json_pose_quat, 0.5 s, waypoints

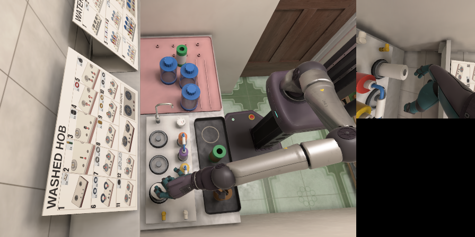R 660 299 1023, 45 -55 -71, 78 63 0, 81, tips 15 -2 124, 24 95 125, 6 95 125, -10 40 63, -21 39 58. Base. Camera 663 402 1881, -8 -37 -92, -99 14 3
{"arm": {"position": [0.660, 0.299, 1.023], "rotation": [0.348, 0.397, 0.834, -0.163], "gripper": 0.081, "thumb": [0.015, -0.002, 0.124], "index": [0.024, 0.095, 0.125], "middle": [0.006, 0.095, 0.125], "ring": [-0.010, 0.040, 0.063], "little": [-0.021, 0.039, 0.058]}, "base": [0.000, 0.000, 0.000]}

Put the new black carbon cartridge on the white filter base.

{"arm": {"position": [0.640, 0.105, 1.073], "rotation": [0.345, 0.393, 0.837, -0.163], "gripper": 0.080, "thumb": [0.015, -0.001, 0.124], "index": [0.024, 0.094, 0.125], "ring": [-0.010, 0.040, 0.066], "little": [-0.021, 0.039, 0.059]}}
